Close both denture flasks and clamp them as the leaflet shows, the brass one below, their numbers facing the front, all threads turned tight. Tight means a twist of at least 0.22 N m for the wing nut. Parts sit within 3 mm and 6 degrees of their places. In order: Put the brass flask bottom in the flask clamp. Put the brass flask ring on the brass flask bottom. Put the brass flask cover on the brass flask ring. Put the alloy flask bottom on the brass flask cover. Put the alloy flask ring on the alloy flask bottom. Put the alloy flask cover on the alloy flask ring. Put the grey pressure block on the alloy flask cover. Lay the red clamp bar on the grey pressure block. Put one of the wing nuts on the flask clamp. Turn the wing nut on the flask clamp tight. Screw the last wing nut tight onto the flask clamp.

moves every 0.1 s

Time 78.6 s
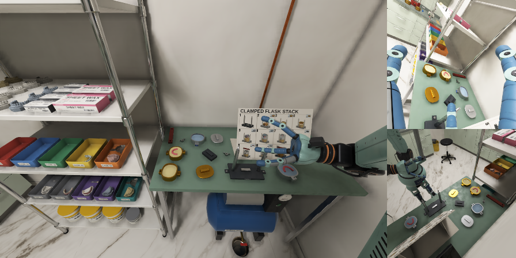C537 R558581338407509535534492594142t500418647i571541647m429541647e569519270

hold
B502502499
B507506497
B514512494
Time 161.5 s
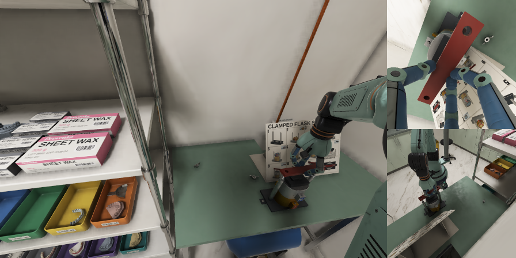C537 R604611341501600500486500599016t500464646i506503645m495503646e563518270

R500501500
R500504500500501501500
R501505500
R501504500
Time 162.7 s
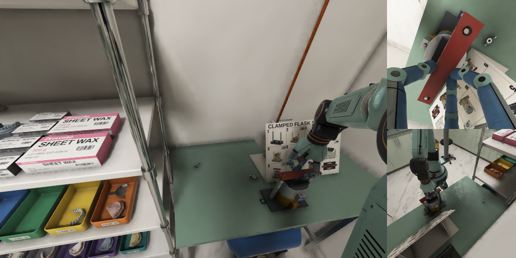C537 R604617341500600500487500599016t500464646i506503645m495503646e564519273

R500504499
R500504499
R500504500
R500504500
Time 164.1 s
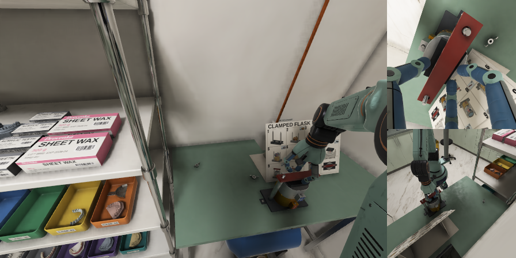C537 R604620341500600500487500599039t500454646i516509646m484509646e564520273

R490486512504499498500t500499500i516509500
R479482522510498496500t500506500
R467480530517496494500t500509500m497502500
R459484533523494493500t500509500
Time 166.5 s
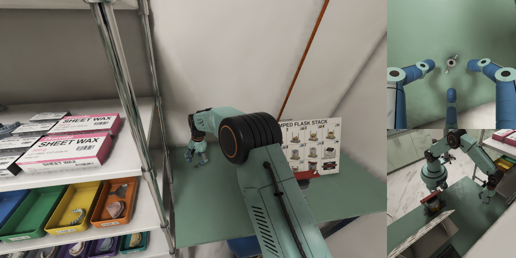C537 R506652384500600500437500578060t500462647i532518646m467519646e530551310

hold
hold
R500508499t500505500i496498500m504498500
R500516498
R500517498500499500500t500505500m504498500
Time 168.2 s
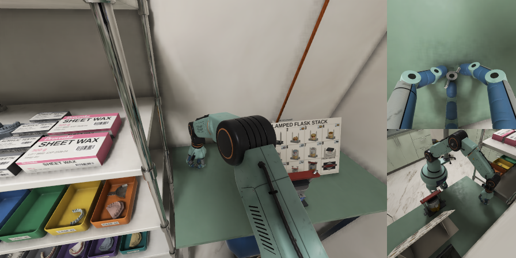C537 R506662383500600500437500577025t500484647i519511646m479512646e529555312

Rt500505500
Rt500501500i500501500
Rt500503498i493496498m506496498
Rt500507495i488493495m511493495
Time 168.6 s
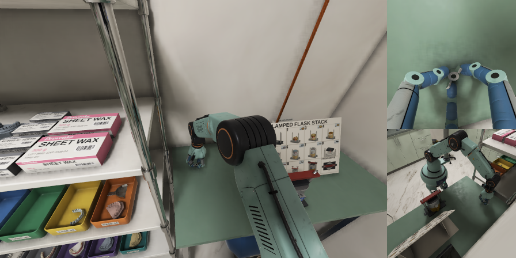C537 R506662383500600500437500577024t500487647i519512646m479513646e529555312

Ri490494496m510494496
Rt500508496i494494497m506495498
Rt500509496i497493498m501496499
Rm500496500
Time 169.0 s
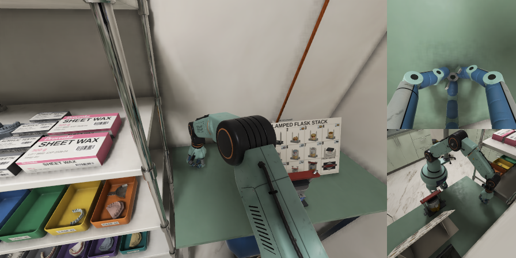C537 R506662383500600500437500577015t500488645i513511645m486510644e529555312

Ri497492497m500495499
Ri497491497
Rt500510495m501494498
R500500499i497491497
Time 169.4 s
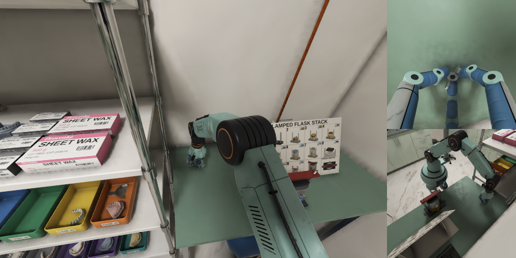C537 R506662383500600500437500577015t500488646i514510645m486510644e529555312

Rm500494499
Rt500509496i492494496m505495497
hold
R503495498t500510495m506495497
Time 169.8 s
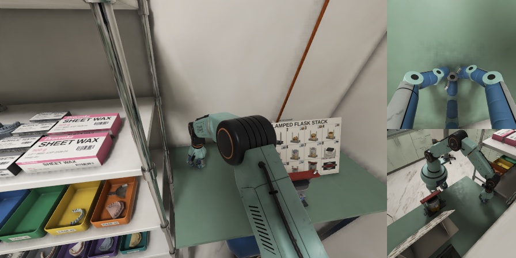C537 R506662383500600500437500577014t500487646i513510644m486509644e529554312

R508486495i493493496
R518476490i494492496
R530468482499500500500
R538464477t500511495i493491495m505495497
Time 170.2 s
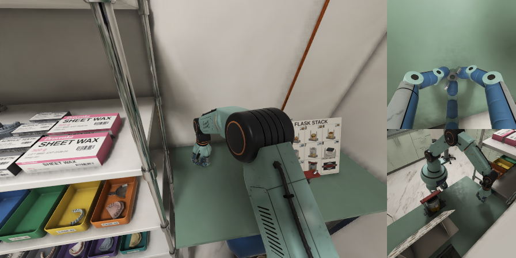C537 R514652378500600500437500577014t500488646i513510644m487509643e534545306

R541465475498500499500i492491495m506494497
R543465473t500511494
R544466473498500498500
R544467472498500498500
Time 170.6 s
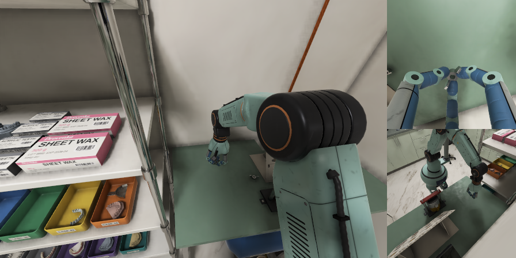C537 R530639369501600499437501577014t500488646i513510644m487509644e543531293

R544468472497500499500
R545468472497500499500
R546468472
R546471472i493490495
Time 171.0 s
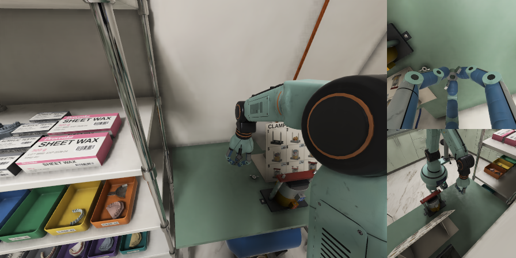C537 R549625356502600497437503577014t500488646i513510644m487509644e551521279

R548473473499500498500
R549475473
R548477473
R546480475
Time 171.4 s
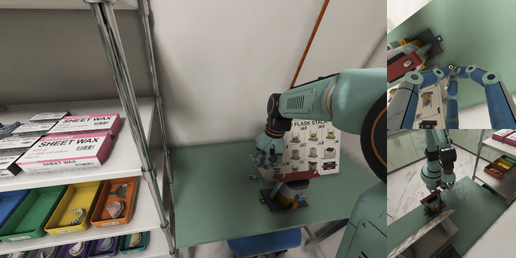C537 R573612343503600497437504577013t500487646i513509644m488509644e554516266

R541485478
R533492483
R522500488
R513503493499500500500
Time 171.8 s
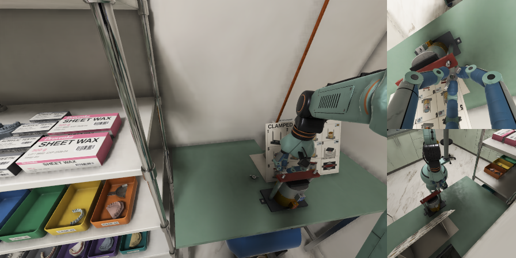C537 R587608335503600496437505577013t500487646i513509644m488509644e555515262

Rt500512494i493490495m504494497
hold
R500500500499500499500
hold
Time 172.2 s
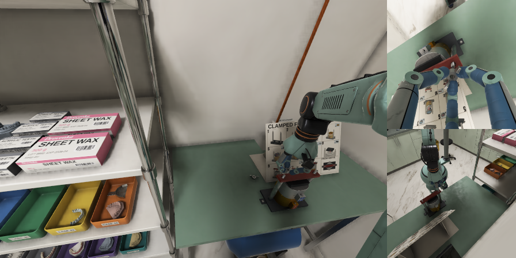C537 R588609334503600496437505577013t500487646i513509644m488509644e556515262

hold
R500502500
R500504500
R500505500499500499500
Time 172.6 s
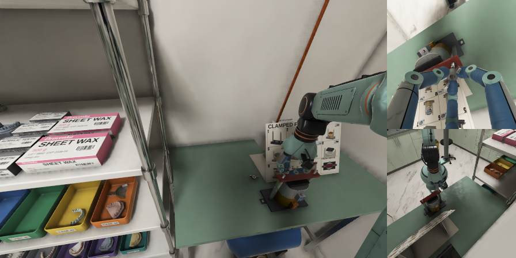C537 R588609334503600495437506577014t500487646i513509644m488509644e556515262

R500505501
R500505501499500499500
R500506500
R500506500499500499500
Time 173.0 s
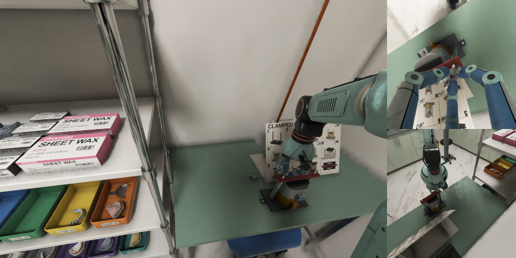C537 R588612334505600494437508577014t500487646i513509644m488509644e556515264

R500505501
R500505501
R500505500i493489495m503493497
R500505499
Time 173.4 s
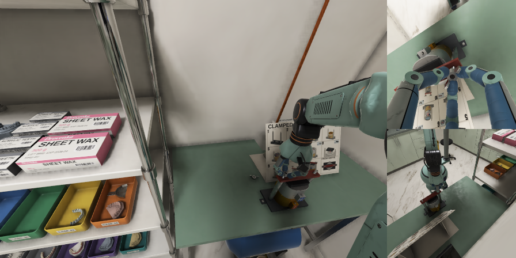C537 R588614335505600493437509577013t500487646i513509644m488509644e557516265

R500505500
R500504500
R500504500
R500504500
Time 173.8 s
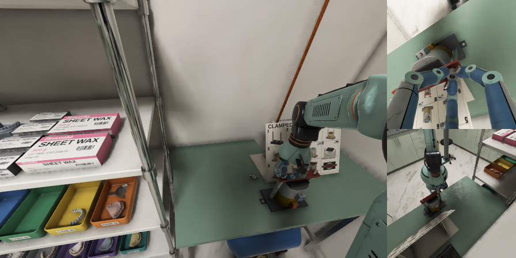C537 R588616335505600493437509577013t500487646i513509644m487509643e557516266

R500504500
R500506500
R501500500i494490495m502494498
R501499500
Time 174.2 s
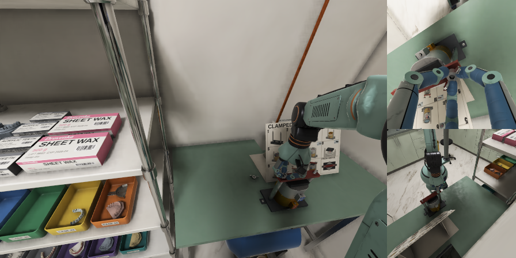C537 R588616335505600493437509577013t500487646i513509644m487509643e557516266

hold
hold
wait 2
R501500500500508500500
R501500500500516500500
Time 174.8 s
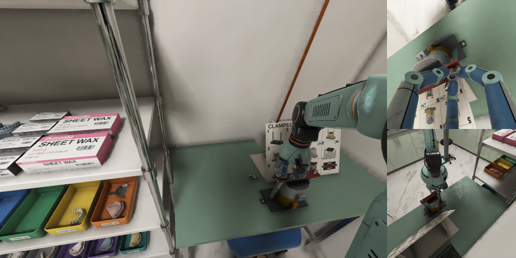C537 R588616335505600493440509580014t500487646i513508644m488509643e557516266

R501500500500518500500
R500500500500518500500
R500500500500519500500
R501500500500517500500t501511495i496492497m498494500
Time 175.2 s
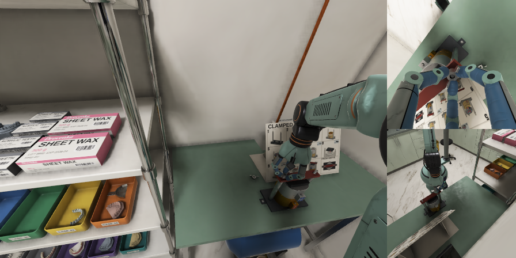C537 R588616334503600491468509594014t500487646i514508644m488510643e557516267

R501500500500511500500t501509495i498494498m496495501
Rt501511494i497493497m497495500
Rt501513493i495492497m499493499
Rt501512494i496493498m497494500
Rt500509496i497495498m499497500
R501500499t500503499i499498499m499498500
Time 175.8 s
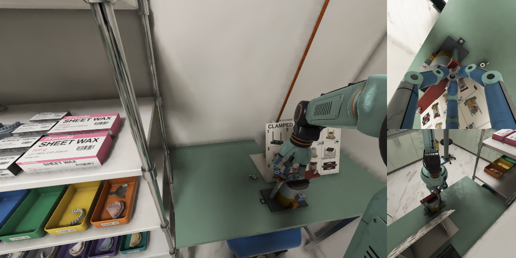C537 R588616334502600491474509596014t500487646i514508645m487510644e558516267

R501500497t500499500i501500500m499500500
R501499498501500500500t500497500i503501500m497501500
R501498500503500501500t500494500i505501500m495501500
R500497501504500501500t500482500i516507501m482507502
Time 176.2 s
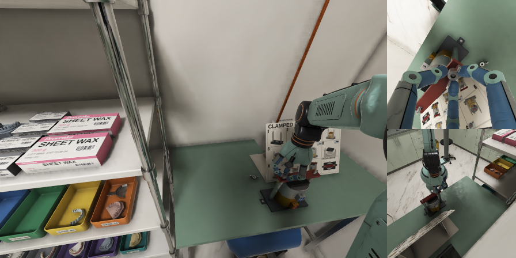C537 R589616334502600492474508596019t500485646i516511645m486512644e557516266

R499496502505500501500i517508501m479508502
R499497503505500501500i509505501m487505502
R498498503504501501500t500496500i501501501m498500501
R490499503502504500500
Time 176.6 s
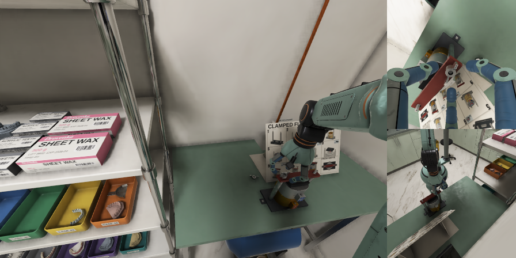C537 R588615336500600500474500597053t500468646i530517646m468518646e557515263

R483499506500507500500m503498500
R484500515500508500500
R492501523500509500500
R504501526500509500500
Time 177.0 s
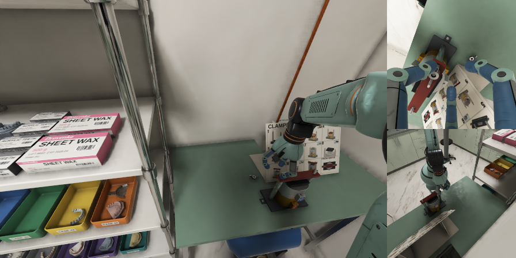C537 R582614341501600500486500599051t500465647i528516647m471517647e557516266

R514500523500509500500
R523500514501509500500t500504500
R528500503501509500500t500504499
R524501489501509500500
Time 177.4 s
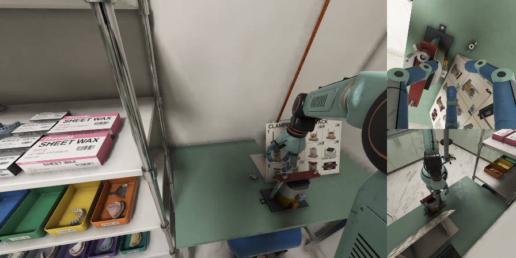C537 R591614347500600500500500600049t500468646i528516647m471516647e560519272

R515501479500508500500
R502500476500508500500
R491500479500509500500t500497501
R483501488500509499500t500496501
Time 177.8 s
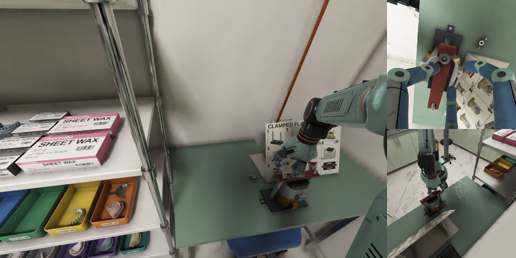C537 R593615339500600501514500599048t500470646i528516647m471516647e559516266

R479500499500509500500t500495502
R482500510500509500500
R489500519500509500500
R501500523500509500500
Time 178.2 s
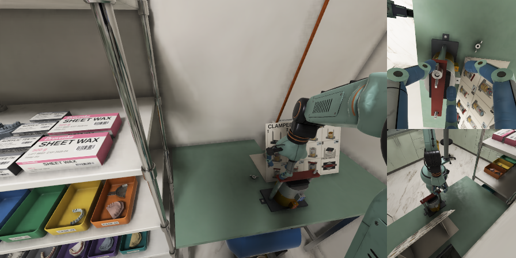C537 R586615342501600501527499596052t500464648i528516647m471516647e557516267

R512501521500509500500t500502499
R521501512500509500500
R526500502500509500500t500505499
R524500490501509500500t500506499
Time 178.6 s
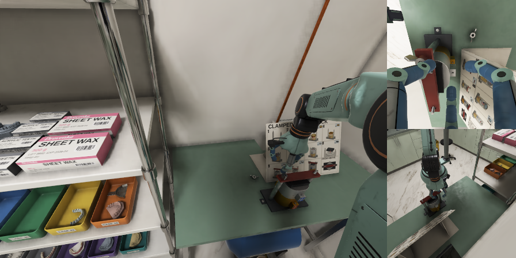C537 R593615347500600500540500591052t500464647i528516647m471516647e561519273

R518500481501509500500t500505499
R506500475500509500500t500502499
R494501476500508500500t500499500
R484501484500508500500
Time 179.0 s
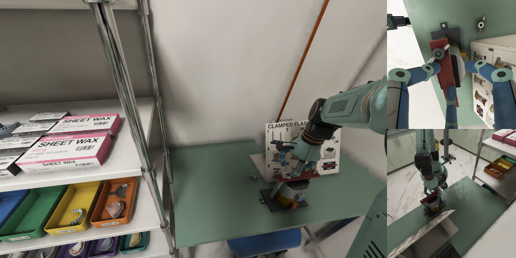C537 R596615338500600501552499585047t500472645i528516647m471516647e560517267

R479500493499509500500t500496501
R480500506499509500500t500495501
R486500516500509500500t500495501
R497501521500509500500t500496501
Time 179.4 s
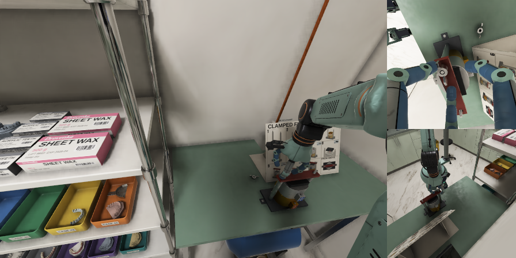C537 R589615339500600500562500578050t500468646i528516647m471516647e558516267

R508501521500509500500
R519500514500509500500
R525500505501509500500t500503499
R523500492501509500500t500505499
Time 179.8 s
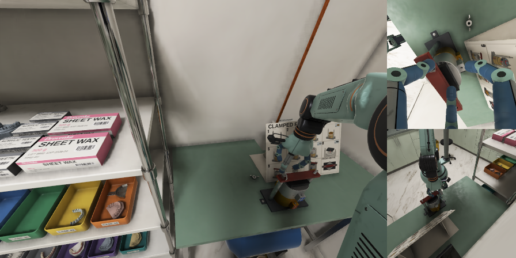C537 R595615345500600500574500568053t500462647i528516647m471516647e561519272

R518500482500509500500t500506499
R508500476500509500500t500505499
R497501475500509500500
R486501481500508499500
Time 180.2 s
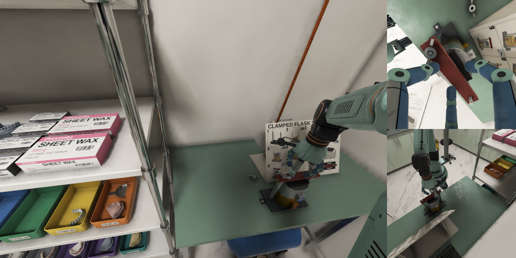C537 R599615336500600501583500556048t500471645i528516647m471516647e560517267

R479500490500508499500
R479500502500509500500t500496502
R483500512499509500500t500495502
R493501519499509500500t500495502
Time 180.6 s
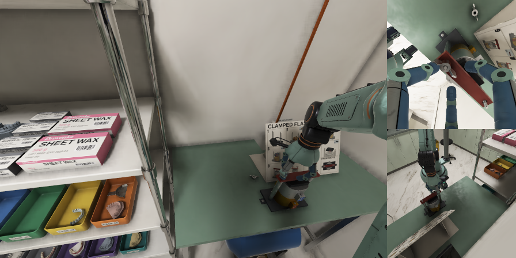C537 R592615335500600501589499546048t500470646i528516647m471516647e558516265

R504501522500509500500
R515500516501509501500t500499500
R523500507501509501500t500501499
R524500495500509500500t500503499
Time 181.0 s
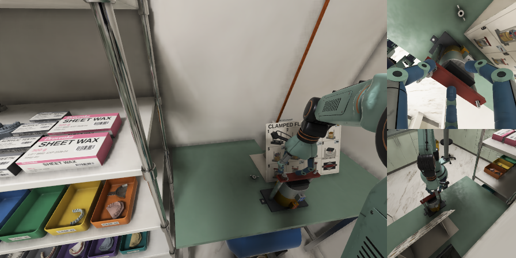C537 R596615342500600500595500532053t500462648i528516647m471516647e561518271

R519500485500509499500
R509500477500509499500t500506499
R499500473500509500500t500505498
R488501477500509500500
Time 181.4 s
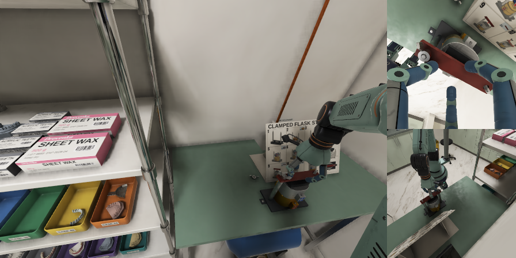C537 R601615335500600500598500520050t500467647i528516647m471516647e560516265

R480501486500509500500
R479500499500509500500t500498501
R483500509499508500500t500496502
R490500509499505500500t500495502
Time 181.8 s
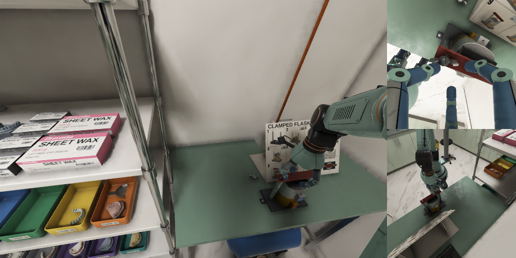C537 R594616332500600501600500506047t500472645i528516647m471516647e557515262

R496500505t500494502
R499500502t500494502
Rt500494501
R499500502501501500500t500494501
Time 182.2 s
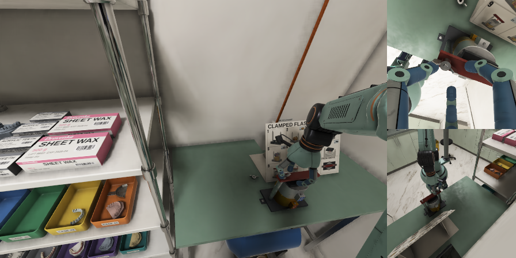C537 R592616333500600500600500504049t500468647i528516647m471516647e557515263

R498500501501506500500
R497500500500512500500
R497500500500515500500
R497500501500515500500
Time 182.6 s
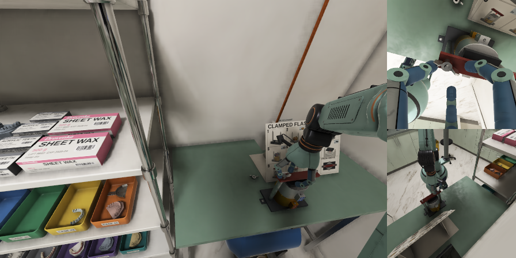C537 R591616332500600500599500489050t500467647i528516647m471516647e557515262

R497500502500515500500
R497500502500515500500
R498500503500516500500
R499500503500516500500
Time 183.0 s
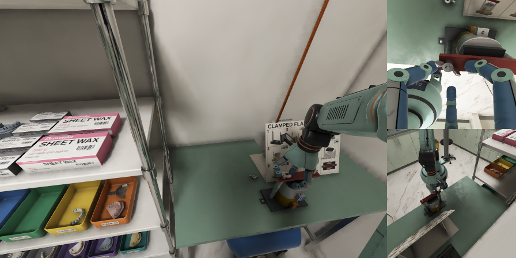C537 R590616332500600500594500467050t500467647i528516647m471516647e556515262

R499500504501515500500
R499500504501515500500
R500500505500516500500
R501500505500515500500
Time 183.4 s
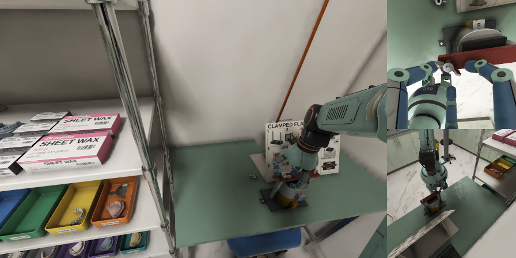C537 R589616332500600500585500447050t500468647i528516647m471516647e556515262

R501500506501512499500
R502500506501509499500
R502500506501507500500t500495501
R503500506501506500500
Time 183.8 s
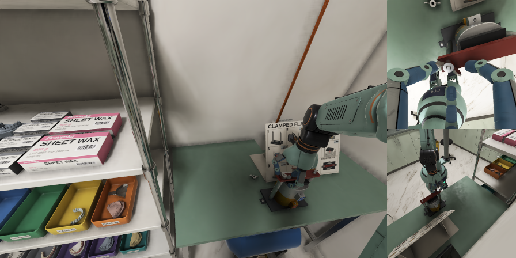C537 R589616332500600500578500437049t500468646i528516647m471516647e556515262

R503500507501506500500t500494501
R503500507500506499500
R501501502500499500500
Rt500493501
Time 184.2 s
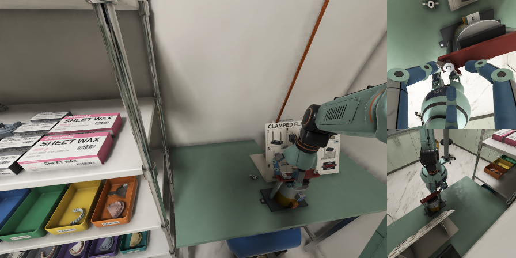C537 R589616332500600500576500435050t500467646i528516647m471516647e556514261

hold
Rt500499500
Rt500503500
R500499499t500501499i503502499m497502500
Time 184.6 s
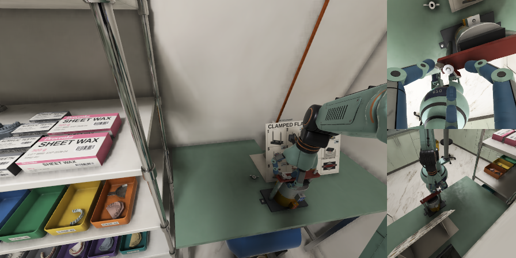C537 R589616332500600500576500435053t500462647i528516647m471516647e556515261

R499499498t500501499i503502500
R497497499500499500500t500501499
R493489505500496500500
R487483515500492500500
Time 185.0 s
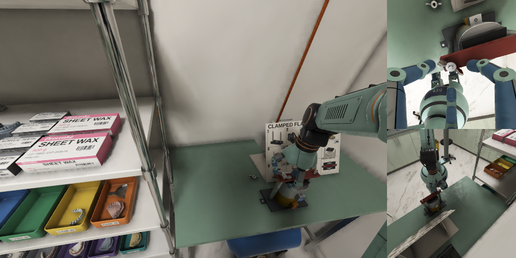C537 R587614332500600500578500437057t500463646i531518647m468518647e555514260

R476483529500486500500
R467490540500480500500
R465504545500475500500
R471520543500471501500
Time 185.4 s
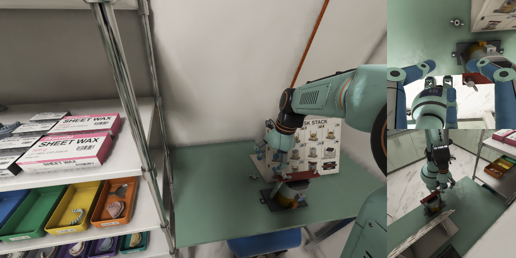C537 R575610348500600499592499462057t500463646i531518647m468518647e555517269

R483537537500470501500
R495549529501470501500
R508555520501470501500
R517556513501472500500
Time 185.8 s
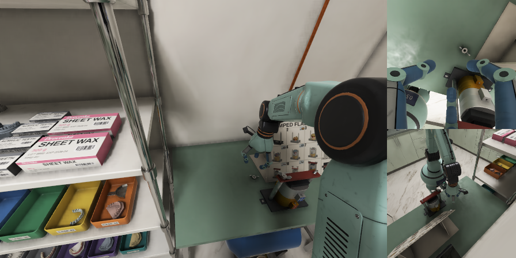C537 R571629361500600499600500506057t500463646i531518647m468518647e557525286

R522550509501477500500
R522544505501482500500
R516535503501488500500
R508524501501493500500
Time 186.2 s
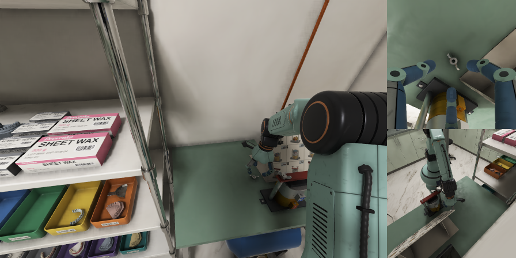C537 R580648364500600499594500533057t500463646i531518647m468518647e562534297

R503512500
hold
hold
R500510500t500502500i497498500m502499500
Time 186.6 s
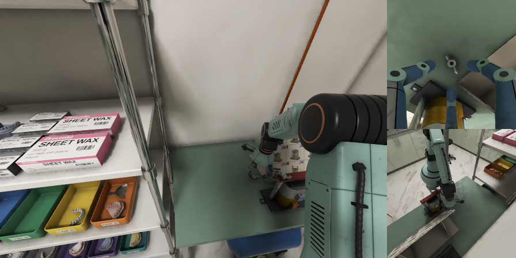C537 R580652364500600500593500536057t500463646i531518647m468518647e563535298

R499520501t500504500i495497500m504497500
R499521501t500504500
R499516501t500504500i495497500m504498500
R500510500t500504500i495497500m504498500
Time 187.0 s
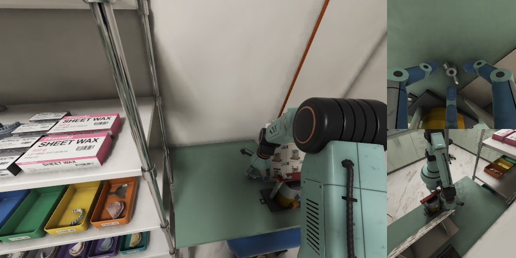C537 R580659364500600500593500535048t500467646i527516647m472516647e563538302

R500506500t500504500i495497500m504498500
R500503500t500504500i495497500m504498500
Rt500504500i495497500m504498500
Rt500504500i495497500m504498500
